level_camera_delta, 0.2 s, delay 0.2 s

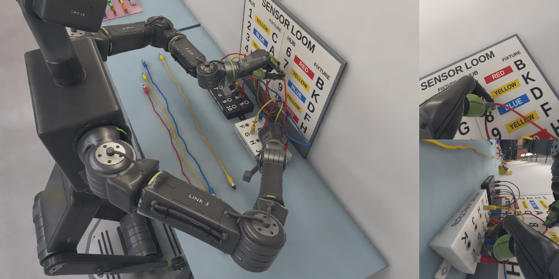R 231 840 639, 60 69 41, -45 -13 88, 0, tips 9 40 123, 16 58 127, 6 45 63, -10 43 56, -22 42 51. L 217 651 748, 84 54 7, -51 83 -23, 0, tips 15 -41 125, 16 -53 126, 7 -45 63, -10 -43 56, -22 -42 51. Base. Camera 896, 0 79 61, 100 0 0

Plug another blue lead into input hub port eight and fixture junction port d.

R500502500499500500500t506494500i500500497m500497507r500499505l501498505 L491551527500500500500t502484494i503516493m500500500r500500500l500500500 B500500500
